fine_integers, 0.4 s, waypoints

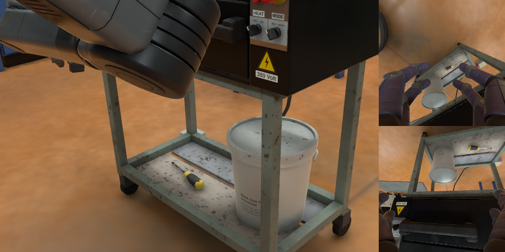R 597 161 652, 76 -15 -63, 15 99 -5, 151, tips 22 -115 156, 22 115 159, -22 115 159, -22 -115 159. L 555 451 632, 20 -1 -98, 63 77 12, 64, tips 22 47 176, 22 -36 176, -22 -36 176, -22 36 176. Camera 83 -572 931, 57 69 -44, 75 -66 -6
59714,16148,65196,1474,22574,-1411,15130,2211,-11473,15597,2211,11520,15902,-2211,11520,15902,-2211,-11519,15903,55490,45056,63228,10083,27684,919,6434,2211,4720,17625,2211,-3634,17620,-2211,-3631,17620,-2211,3634,17621

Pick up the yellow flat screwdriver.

59745,16097,65133,1435,22597,-1373,15130,2211,-11449,15638,2211,11584,15897,-2211,11584,15897,-2211,-11584,15897,55447,45103,63252,9732,27793,888,4346,2211,3234,17428,2211,-2130,17319,-2211,-2128,17319,-2211,2129,17320
